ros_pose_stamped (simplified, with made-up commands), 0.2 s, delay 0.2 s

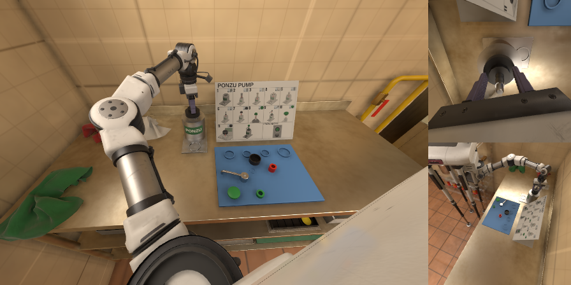R 840 -185 1064, 0 1 -100, -99 14 0, 55. Base. Head -24 44. Camera 245 -34 1419, 65 -29 -70, -41 -91 0
pose: {position: {x: 0.8399, y: -0.1855, z: 1.0639}, orientation: {x: -0.655, y: 0.755, z: 0.003, w: 0.000}}
gripper: {position: 0.0545}
base: {forward: 0.0000, left: 0.0000, turn_left: 0.000}
head: {pan: -0.421, tilt: 0.771}

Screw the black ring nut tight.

pose: {position: {x: 0.8400, y: -0.1853, z: 1.0625}, orientation: {x: -0.818, y: 0.575, z: 0.006, w: 0.002}}
base: {forward: -0.0001, left: 0.0001, turn_left: 0.000}
head: {pan: -0.423, tilt: 0.771}
